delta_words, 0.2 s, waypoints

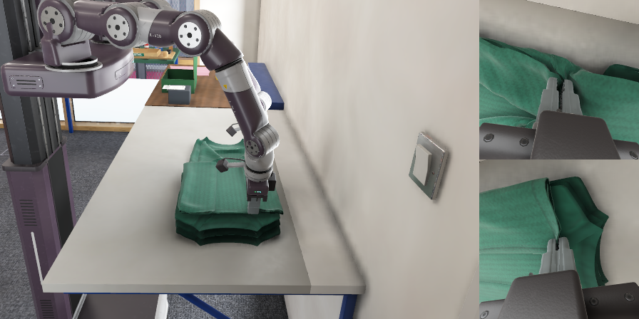R 62 553 916, -2 96 28, 4 28 -96, 2. L 79 586 1265, 0 99 12, 4 12 -99, 8. Base. Camera 632, 2 41 91, 100 -5 0

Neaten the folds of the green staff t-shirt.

R right 0 open 1 L right 0 tipaway 0 close 3 B500500500
